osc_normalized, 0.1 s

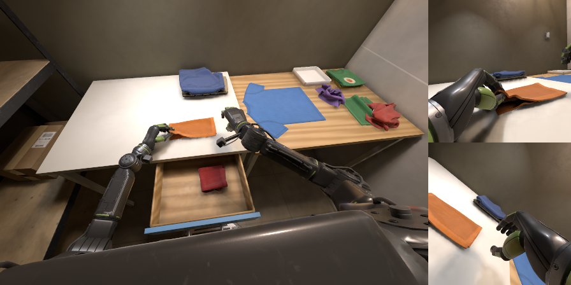R 528 -126 895, 52 9 -85, 84 14 53, 40, tips 14 19 124, 21 74 125, 4 74 126, -12 75 122, -28 77 109. L 556 133 835, 46 -72 -52, -75 0 -67, 0, tips 16 -44 123, 20 -57 125, 5 -54 124, -12 -50 122, -28 -53 110. Base. Head -8 55. Camera 93 -10 1374, 57 -8 -82, -14 -99 0

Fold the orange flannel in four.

[0.000, 0.000, 0.000, 0.000, 0.000, 0.000, 0.16, 0.000, 0.000, 0.000, 0.000, 0.000, 0.000, 0.000, 0.000, 0.000, 0.000, 0.000, 0.000, 0.000, 0.000, 0.000, 0.018, -0.004, 0.005, 0.000, 0.000, 0.000, 1.00, 0.000, 0.000, 0.000, 0.000, 0.000, 0.000, 0.000, 0.000, 0.000, 0.000, 0.000, 0.000, 0.000, 0.000, 0.000, 0.000, 0.000, 0.000, 0.000, 0.000]
